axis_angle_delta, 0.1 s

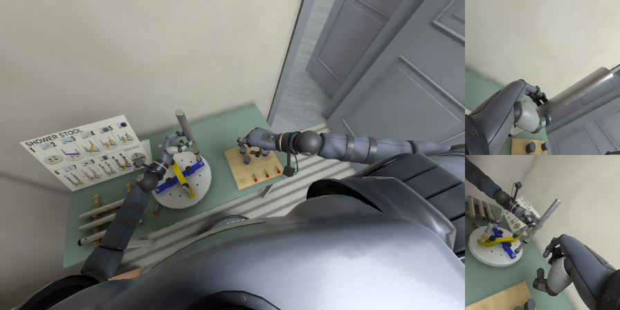R 371 -174 303, 28 30 -91, 62 67 41, 14, tips 17 26 106, 17 67 107, 6 44 74, -10 40 66, -22 39 59. L 505 24 294, 9 -100 1, -100 -9 1, 22, tips 15 -28 124, 24 -65 125, 6 -66 125, -10 -43 56, -22 -42 51. Base. Head -20 62. Camera 111 -22 820, 44 -16 -88, -34 -94 0

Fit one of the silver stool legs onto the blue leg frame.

right position: 0.0 0.0 0.0; gripper: 1.4; thumb: 0.0 0.0 0.0; index: -0.1 0.0 0.1; middle: 0.0 0.0 0.0; ring: 0.0 0.0 0.0; little: 0.0 0.0 -0.1
left position: 0.0 0.0 -0.1; gripper: 0.7; thumb: 0.4 -2.7 -1.0; index: -0.2 1.5 -0.5; middle: 0.0 1.3 -0.5; ring: 0.0 0.0 0.1; little: 0.1 0.1 0.1
base: 0.0 0.0 0.0
head: 0.1 0.0
